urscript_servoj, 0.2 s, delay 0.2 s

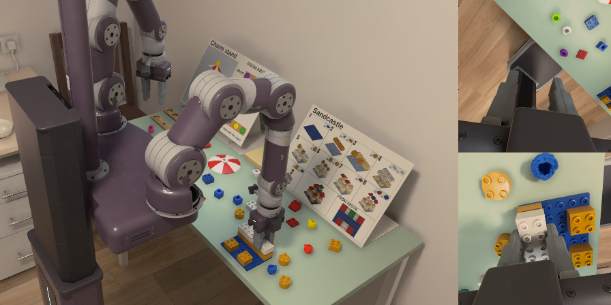R joints 1 38 52 88 0 3 89, 362 -191 49, -1 0 -100, -100 -1 1, 30. L joints 24 1 7 140 0 31 11, 274 283 325, 1 0 -100, 57 -82 0, 41. Torso joints 808. Base. Camera -396 -916 1057, 53 64 -56, 80 -60 7
servoj([0.0098, 0.6636, 0.9093, 1.5282, 0.0035, 0.0453, 1.5513]) # right
rq_move(173) # right
servoj([0.4114, 0.0203, 0.1295, 2.4459, -0.0021, 0.5379, 0.1932]) # left
rq_move(143) # left
set_torso([0.808])
set_base([0.000, 0.000, 0.0000])

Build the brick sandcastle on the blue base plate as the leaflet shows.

servoj([0.0092, 0.6486, 0.9069, 1.5375, 0.0155, 0.0540, 1.5409]) # right
rq_move(254) # right
set_base([0.000, 0.000, 0.0005])
